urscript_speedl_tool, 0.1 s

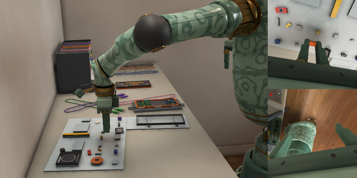R 474 395 1565, 1 100 -1, 76 0 65, 110. L -108 470 1033, -1 100 0, -1 0 100, 17. Base. Camera 1285, -1 31 95, 100 3 0

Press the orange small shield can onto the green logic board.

speedl(in_tool([0.000, 0.000, 0.000, 0.00, 0.00, 0.00]), a=5) # right
rq_move(0) # right
speedl(in_tool([-0.099, 0.192, -0.047, 0.00, 0.01, -0.04]), a=5) # left
rq_move(233) # left
set_base([0.000, 0.000, 0.00])
